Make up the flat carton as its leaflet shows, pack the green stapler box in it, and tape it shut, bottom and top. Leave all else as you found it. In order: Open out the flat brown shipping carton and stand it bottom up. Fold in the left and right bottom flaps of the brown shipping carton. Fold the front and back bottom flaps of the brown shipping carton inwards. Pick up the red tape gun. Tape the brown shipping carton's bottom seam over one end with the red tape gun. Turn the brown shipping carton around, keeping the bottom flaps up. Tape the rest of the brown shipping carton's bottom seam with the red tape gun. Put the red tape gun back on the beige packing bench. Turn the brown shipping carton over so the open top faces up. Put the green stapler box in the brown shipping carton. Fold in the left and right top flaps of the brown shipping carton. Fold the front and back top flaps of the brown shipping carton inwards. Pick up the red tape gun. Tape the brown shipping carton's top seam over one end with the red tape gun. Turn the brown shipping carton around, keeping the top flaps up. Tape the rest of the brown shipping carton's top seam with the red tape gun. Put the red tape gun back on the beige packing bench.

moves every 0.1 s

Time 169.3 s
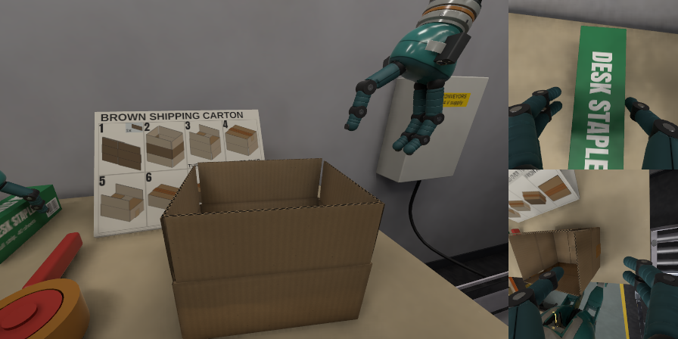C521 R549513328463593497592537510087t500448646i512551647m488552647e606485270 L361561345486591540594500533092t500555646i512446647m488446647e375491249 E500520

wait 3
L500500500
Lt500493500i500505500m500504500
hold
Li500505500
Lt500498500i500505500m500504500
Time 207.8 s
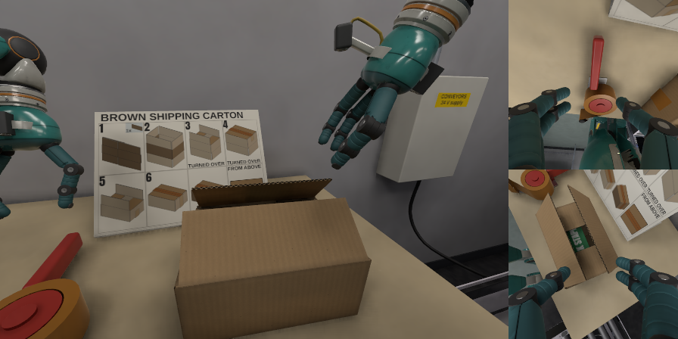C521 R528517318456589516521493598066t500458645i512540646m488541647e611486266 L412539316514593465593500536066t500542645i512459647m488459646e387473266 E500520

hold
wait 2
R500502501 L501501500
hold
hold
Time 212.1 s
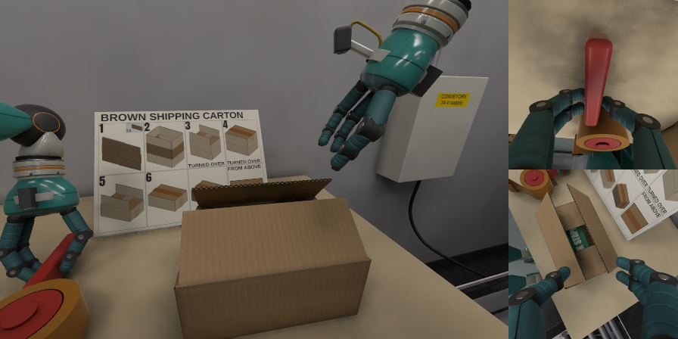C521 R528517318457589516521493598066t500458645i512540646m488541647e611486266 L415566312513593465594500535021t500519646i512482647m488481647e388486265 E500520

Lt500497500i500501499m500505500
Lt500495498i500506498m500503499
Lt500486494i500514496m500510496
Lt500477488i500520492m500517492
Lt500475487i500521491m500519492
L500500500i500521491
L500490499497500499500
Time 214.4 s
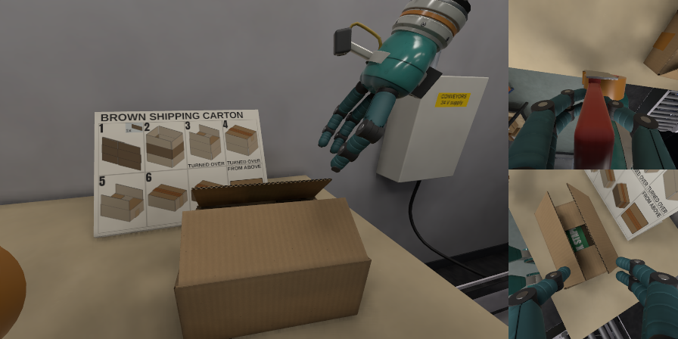C521 R528518318457589516521493598066t500458645i512540646m488541647e611486266 L427507279510596474594500535016t500517645i512485646m488484646e370452240 E500520

R500503500 L509448508513501494500
R500503500 L514451514511501490500
R500503501 L518454519510501489500e504488500
R500502501 L522458522512501488500e504492503
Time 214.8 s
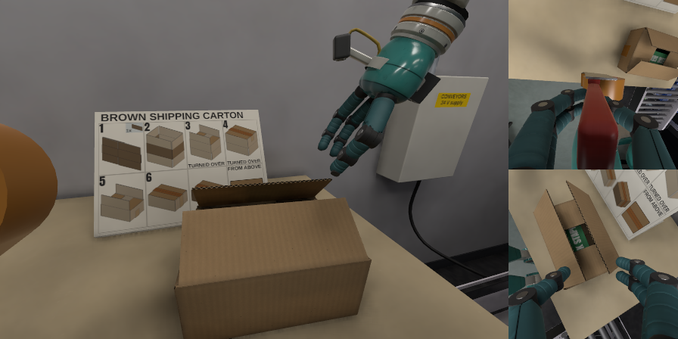C521 R528519319457589515521493598066t500458645i512540646m488541647e611487266 L433487284520598492593483532016t500517645i512485646m488484646e371446237 E500520

R500502500 L525463523514501487500
L527469525515501485500
R500501500 L530471528516501484500
R500501500 L532476531517501484500
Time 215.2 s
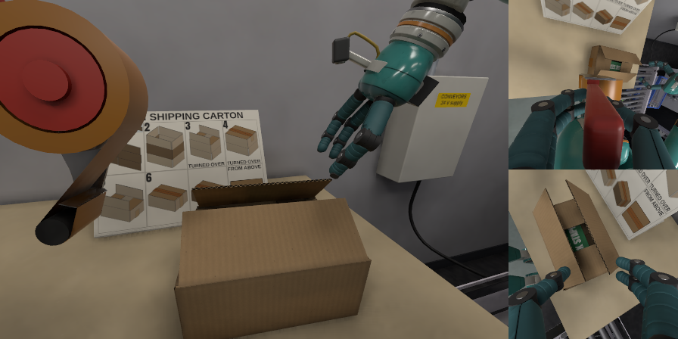C521 R528520319457589516521493598066t500458645i512540646m488541647e611487266 L445473296539591512588459525016t500517645i512485646m488484646e372445240 E500520

R500502500 L534481533517502484500
R500502500 L527487526513501488500
L513493512506500493500
L502498503502500497500t500474487i500518494
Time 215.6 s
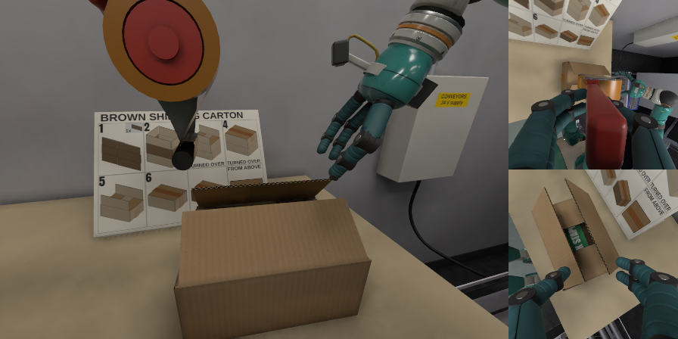C521 R528521319457589516521493598066t500458645i512540646m488541647e611488265 L456467306553581526580442515016t500518645i512485646m488484646e374446244 E500520

hold
hold
hold
hold
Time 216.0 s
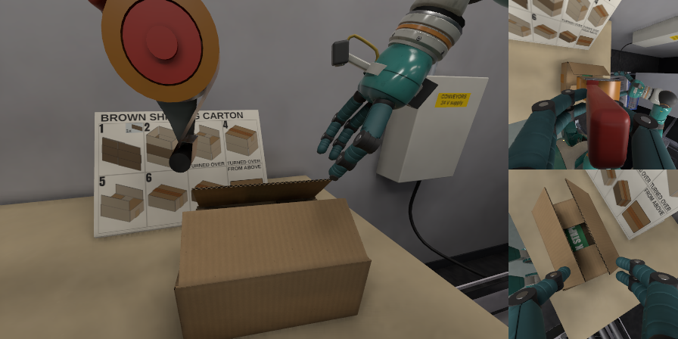C521 R528521319457589516521493598066t500458645i512540646m488541647e611488265 L456467307553580527580442514016t500518646i512485646m488484646e374446243 E500520

R500499500 L501500499
hold
L500499500
L500499500500500498500
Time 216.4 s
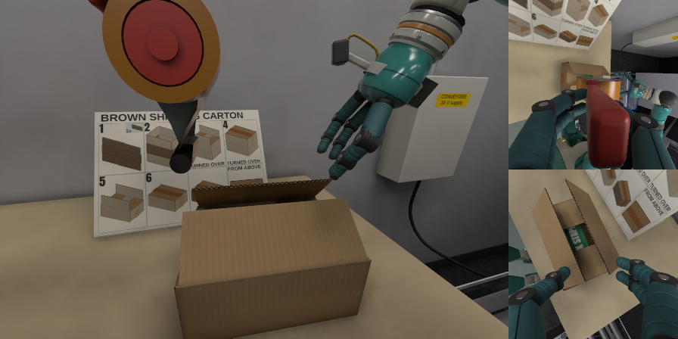C521 R528521319457589516521493598066t500458645i512540646m488541647e611488266 L456467307554580527580442514016t500518646i512485646m488484646e374446244 E500520

hold
R498502499t500496500i500505500m500504500
R489513498t500495500i500506500m500505500 L499499500501500498500
R480524498 L498501500501500497500
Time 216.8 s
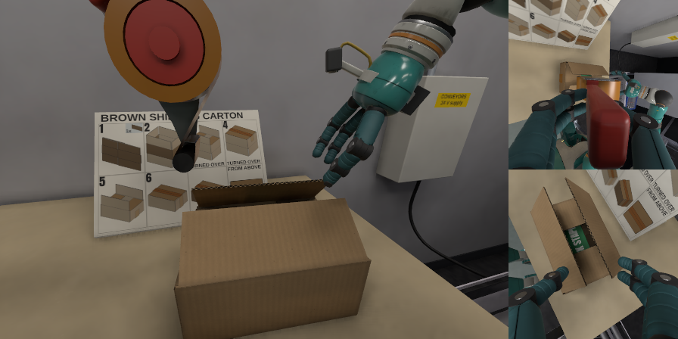C521 R525524318457589515521493598073t500455645i512545646m488545647e610489266 L456467307555579527579440514016t500518646i512485646m488484646e373447243 E500520

R483529498 L496507499502500494500
R492528500 L494513499503499490500
R499526500 L495519499503499488500
R500524499 L498522499503500488500
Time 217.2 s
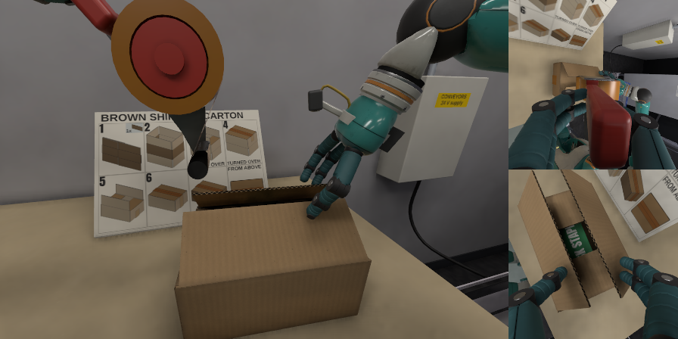C521 R522535318456589516521493598076t500453645i512546646m488547646e607495266 L454474307564571530571430512016t500518646i512485646m488484646e369450236 E500520

R500521499 L501523500502500489500
R500518499 L503521501502500490500
R501516499t500499500 L504519501501500491500
R501516499500500499500 L505517501501500492500t500473486
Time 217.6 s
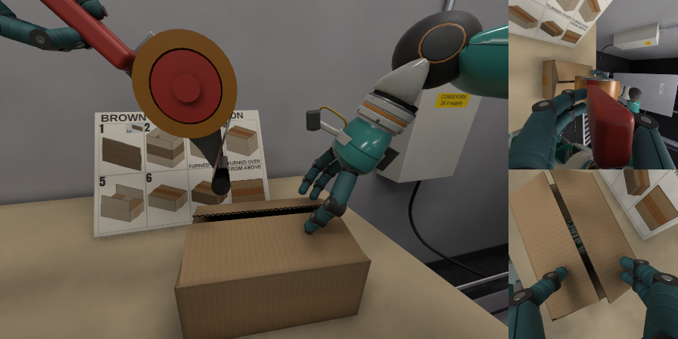C521 R521541318456588516521492597076t500453645i512546646m488548646e607498265 L456483307573561532561422511016t500518646i512485646m488485645e366454232 E500520

R501515499t500498501m500498501 L505514501501500493500
R501515499 L504513501501500494500
R501514499 L504512501501500494500e499502498
R501513499m500499501 L504511501501500494500e499504499
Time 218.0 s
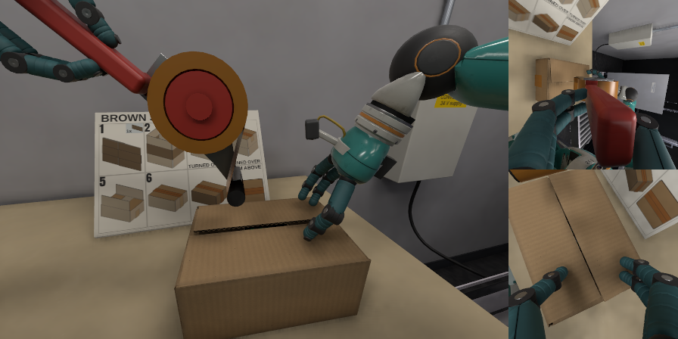C520 R521544319456588517521492597075t500454645i512546646m488546646e607500265 L458489307577555532555417510016t500518646i512485646m488485645e365456231 E500520

R501514499t500497501 L503506501e499503499
L501502500501500498500
Rt500496501m500500501
hold
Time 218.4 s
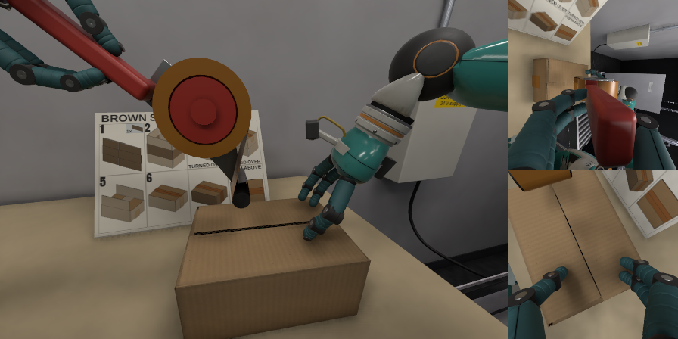C520 R521544319456588516522493597075t500454646i512546646m488546646e607500265 L458491307578554533554416509016t500518646i512485646m488484645e365457231 E500520

hold
hold
Rt500495500 L500497501
L500496502
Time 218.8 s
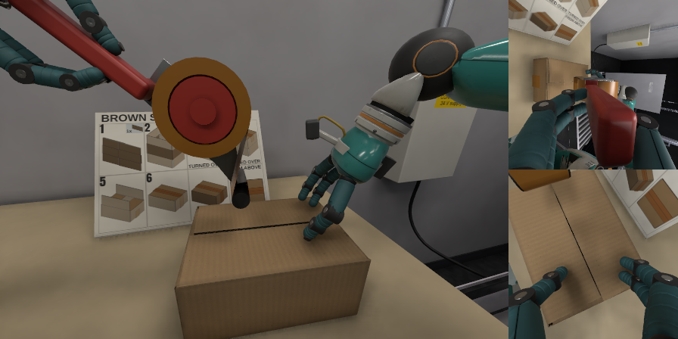C520 R521544319456588516522494597075t500454645i512546646m488545647e606500265 L458490307578554533554416509016t500518646i512485646m488485645e365457231 E500520

Rm500501500
Rm500502501 Lt500473485i500517494m500516494
Rt500495501
hold
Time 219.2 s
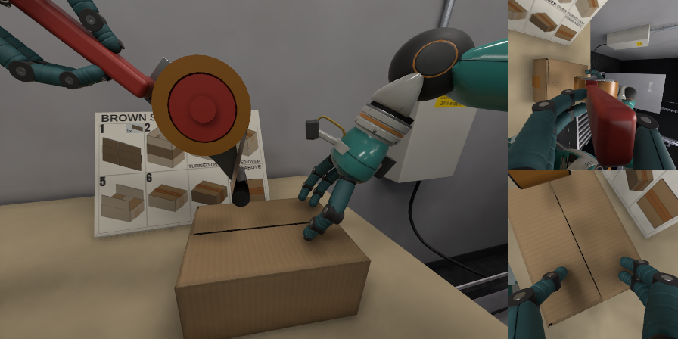C520 R521544319456588516522494597075t500453645i512546646m488545647e606500265 L458490308578554533554416509016t500518646i512485646m488484645e365457231 E500520

Rm500503501 L509504502501500497500
L524516506502499495500
Rt500494501m500503500 L531525508502499494500
L523523506
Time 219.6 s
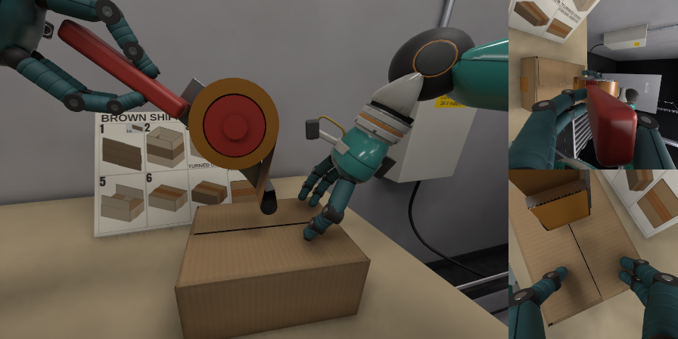C520 R521544319456588516522494597075t500453646i512546646m488545647e606500265 L467497310580549534550414508016t500518646i512485646m488484645e367461237 E500520

L513518503500499500500
Rm500504500 L508513501499499505500
Rt500494500 L506508501498500511500
Rm500504500 L503504502497500517500
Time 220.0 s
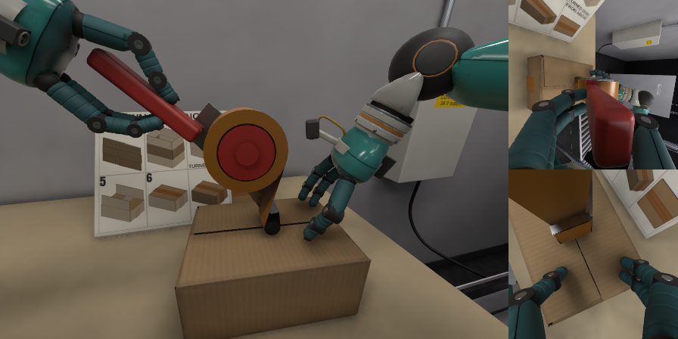C520 R521544319456588515521494597076t500453646i512546646m488547647e606500265 L470503310573559533560420511016t500517645i512485647m488484645e370461243 E500520

Rt500493500 L498503502497500519500
L493506500498500517500
L490507499498500513500t500475487i500520492m500519493
Rm500501500 L492505499499500508500t500477488i500522490
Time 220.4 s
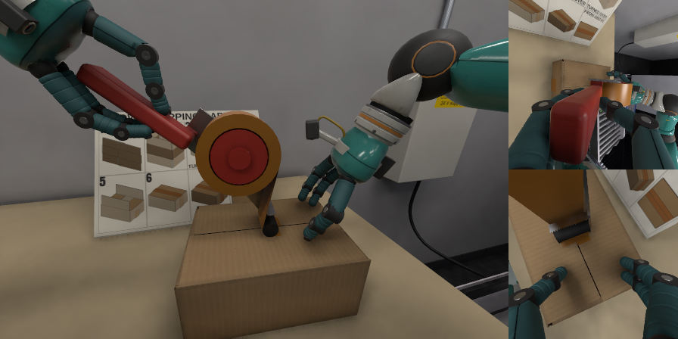C520 R521544319455588515521495598077t500453645i512546646m488549647e606500265 L468505310559574531575435513015t500515644i512483648m488483647e373456248 E500520

Rm500499500 L492504499
Rm500498500 L490504498499500503500
Rt500493501 L486503498
Rm500497500 L479503497
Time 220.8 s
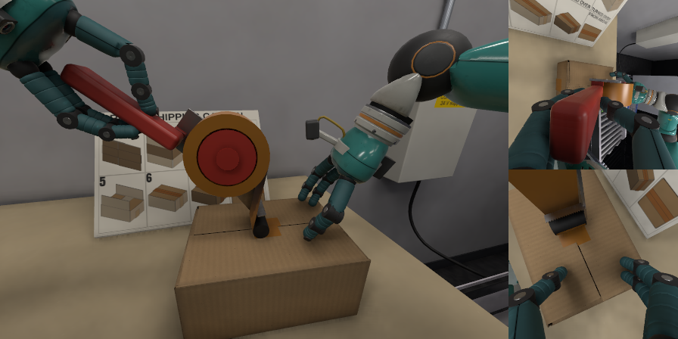C520 R521544319455588515521495598077t500453645i512546646m488548647e606500265 L463505309559574532575435513016t500516644i512483648m488483647e372456245 E500520

Rm500497500 L472504496
L468504495
Rt500492500m500498500 L468503494
L469503494
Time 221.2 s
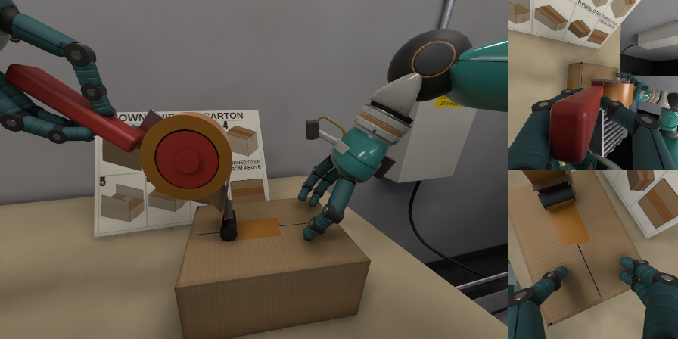C520 R521544319455588514521495598076t500453646i512546646m488546647e606500265 L451505307559574532575435513016t500516644i512483648m488484647e367455235 E500520

L472504495
L477504497
L481504497
L482504497
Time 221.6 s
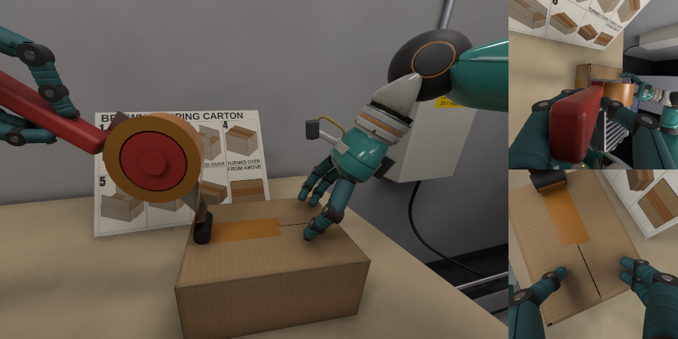C520 R521544319455588515521495598076t500453645i512546646m488546647e606500265 L442506305559574532575435513016t500516644i512483648m488484647e365453227 E500520

L481503497
L481504497
L484504497499500503500
L489504498499500500500
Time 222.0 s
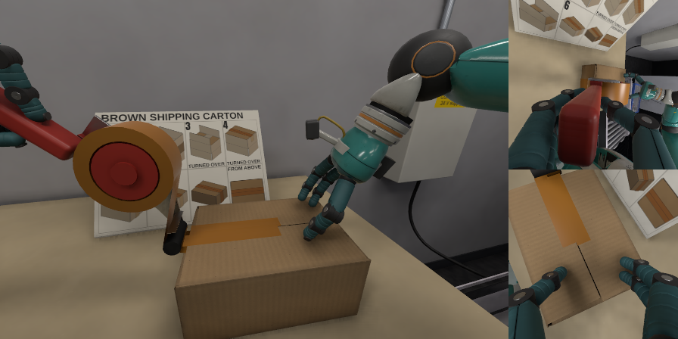C520 R521544319455588515521495598076t500453645i512546646m488546646e606500265 L435507304559575531575435513016t500517644i512484647m488484646e364452222 E500520

Rm500500501 L495503500500500495500
Rm500500501 L499498501502500489500i500519492
L499499500503500484500
Rm500501500 L498501500504500479500
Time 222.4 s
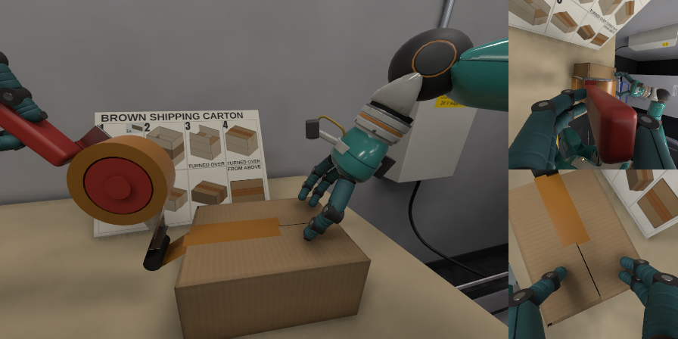C520 R521544319456588515522494597076t500452645i512546646m488546647e606500265 L435507303571562533563423511016t500518645i512484647m488483646e363453219 E500520

L494504500504500475500
L489508499504500474500
Rt500493500 L482516498504500475500e497513502
L475526497505500475500
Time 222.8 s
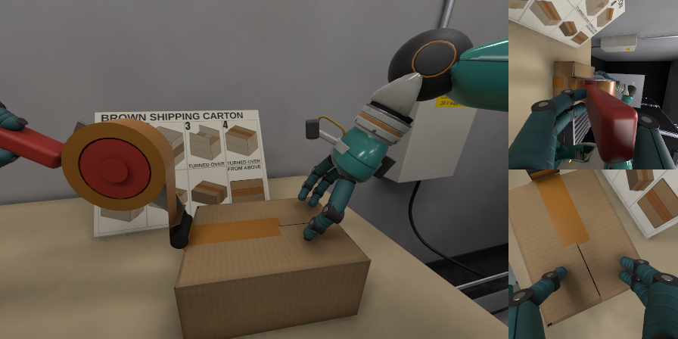C520 R521544319455588515521494598076t500453645i512546646m488546647e606500265 L429511303588532536532406506016t500517645i512484647m488483646e362457218 E500520

Rt500494501 L471534496505500475500
Rm500501499 L469541495505500476500
L472544496504500478500
Rm500501500 L478545497503500480500
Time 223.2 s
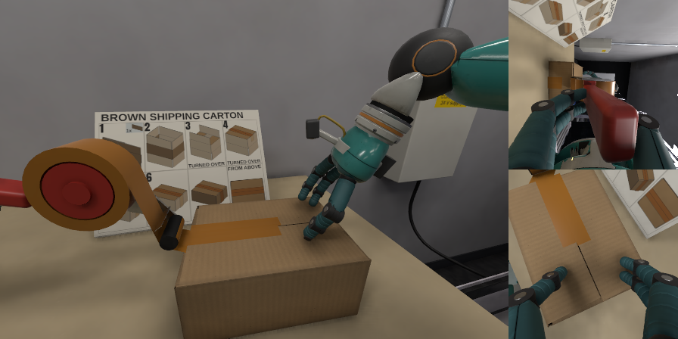C520 R521544319455588515521495598076t500453645i512546646m488547646e606500265 L416528301593501537501400500016t500517645i512484647m488483646e361474224 E500520

L487540498503500484500e509551517
L496530499502500491500
Rm500499500 L503517501
L509507502500500498500
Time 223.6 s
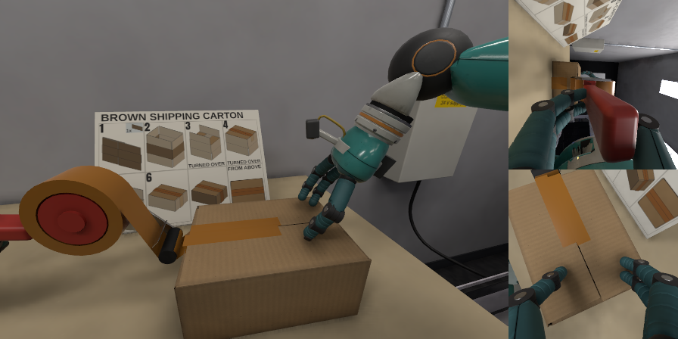C521 R521544319455588514521495598077t500453646i512546646m488547647e606500265 L414539300592491537491400498017t500517645i512484647m488483646e364489229 E500520

L512502503
L510500502
L506500501
Rt500494500 L504499501
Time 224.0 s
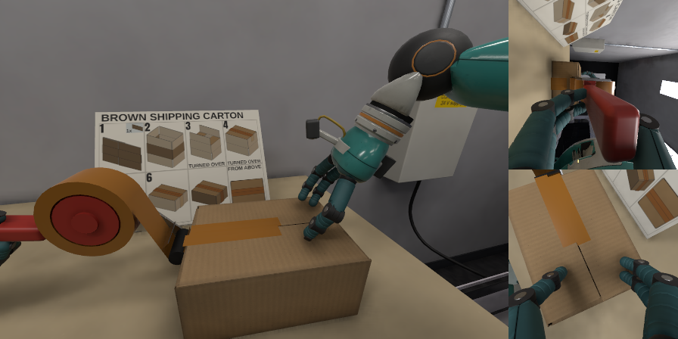C520 R521544319455588514521495598076t500453646i512546646m488547646e606500265 L417540301592491537491400498017t500517645i512484646m488483646e364490230 E500520

hold
hold
hold
L505494501
L507489501
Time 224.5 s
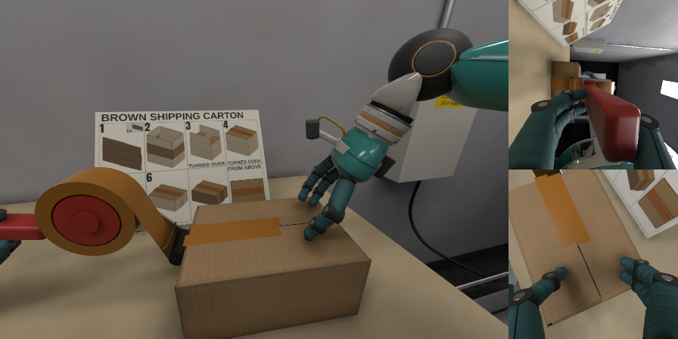C520 R521544319456588515521495598076t500453645i512546646m488546646e607500265 L417539301592491537491400498017t500517645i512484646m488483646e364489229 E500520

Rt500495501 L508489501
L507491501500500497500t500475488m500520492
L506496501
L506501501
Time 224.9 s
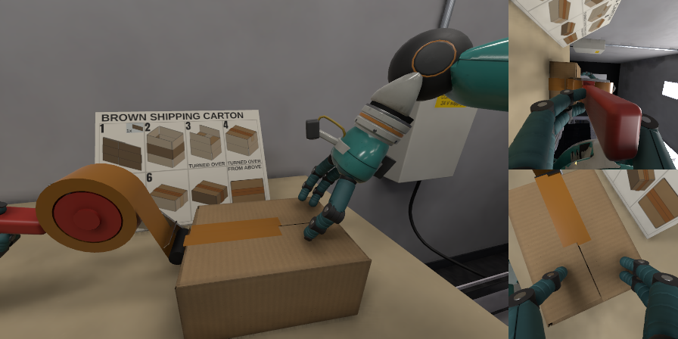C520 R521544319456588514521495598076t500453645i512546646m488546646e607500265 L418537301592492538493400498017t500517645i512484646m488482646e363487228 E500520

L506507501
R501512498 L506511501
Rt500494501 L506513501
L507512501
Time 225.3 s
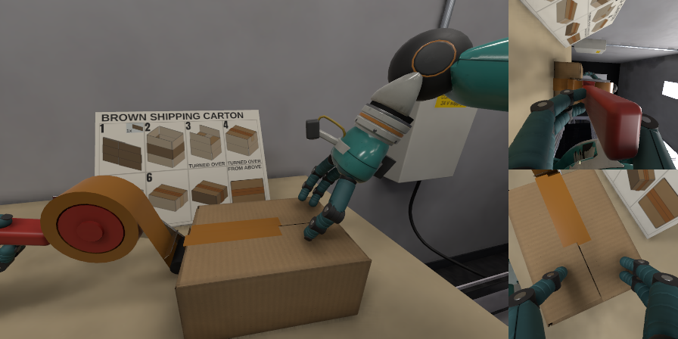C520 R521544319456588514521495598076t500453645i512546646m488546646e607500265 L418542301592492538492400498017t500517645i512484646m488482645e364490229 E500520

L507512501
L506511500
L506509501
L505505501
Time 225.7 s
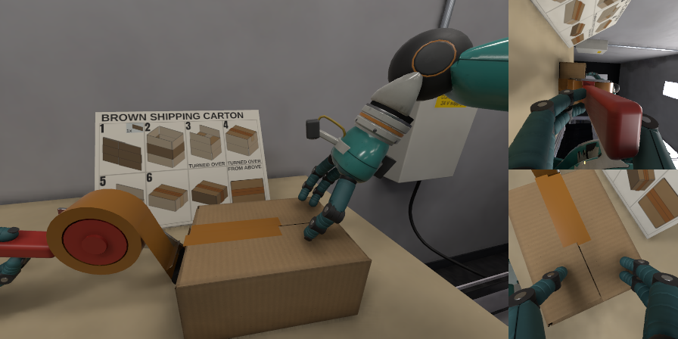C520 R521544319456588514521495598076t500453645i512546646m488546646e607500265 L418546301592492538492400498017t500517645i512484646m488482645e366495230 E500520

L499498500500500499500e500498503
L492491498500500501500
L484480497499500505500
L480471497498501509500
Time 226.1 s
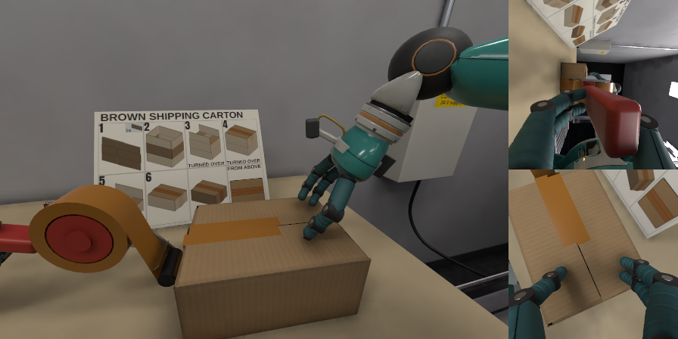C521 R521544319455588514521495598076t500453646i512546646m488546646e606500265 L413541300592499538499400499017t500517645i512484646m488482645e364489229 E500520

L482459498498500512500
L488452498498500513500
L494447499498500513500
L498446500497500513500
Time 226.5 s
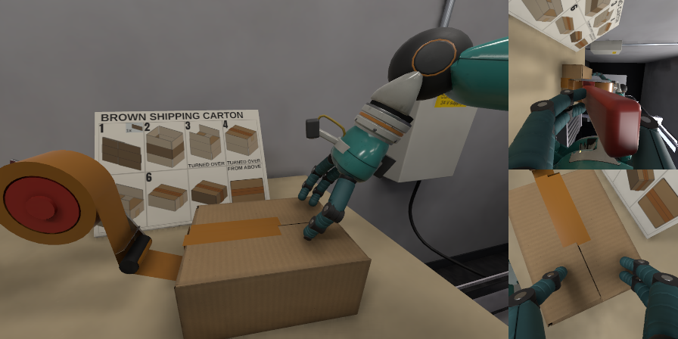C520 R521544319455588514521495598076t500453646i512546646m488546646e606500265 L409521299590520538520402503017t500517645i512484646m488482645e361466220 E500520

L501446501497500514500
L503447502498500514500
L507447502498500513500
L509451502498500512500
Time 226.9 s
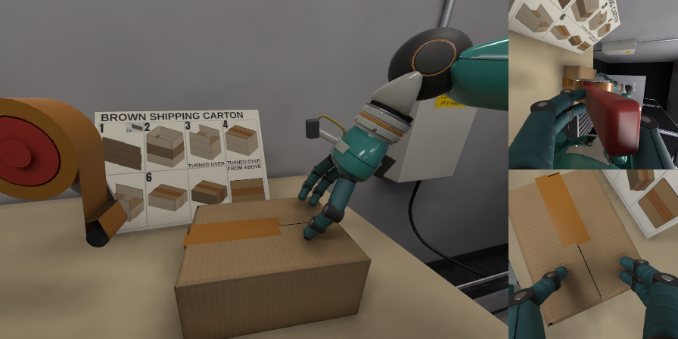C520 R521544319455588514521495598076t500453646i512546646m488546646e606500265 L411499300583541537542409507017t500517645i512484646m488482645e363449210 E500520

L506469502498500507500
L502489502
hold
hold
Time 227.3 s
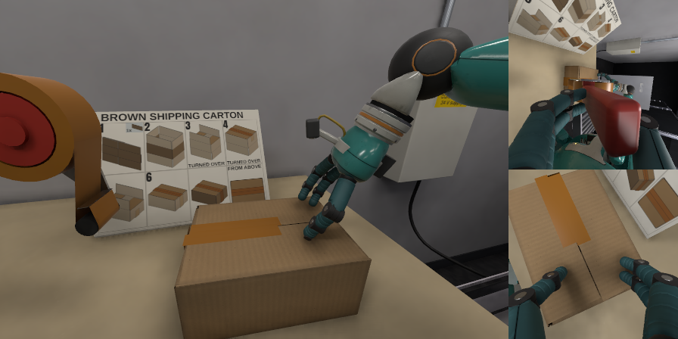C520 R521544319455588514521495598076t500453646i512546646m488546646e606500265 L412494300581546536546412508017t500517645i512484646m488482645e364446208 E500520

Rt500494500
hold
hold
L500501500
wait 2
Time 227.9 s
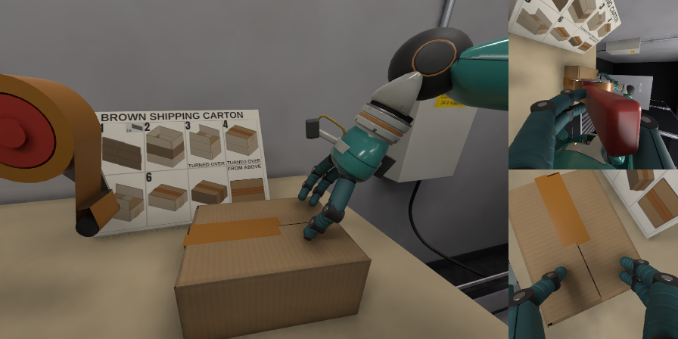C520 R521544319455588515521495598076t500453645i512546646m488546646e606500265 L412494300581546536546412508017t500517645i512484646m488482645e363447208 E500520

Rt500495501
hold
R501505497t500485500i500509500m500510500
R500493498502499497500t500475499i500517500m500520500
R492484497501495493500t500462495i500524500m500525500
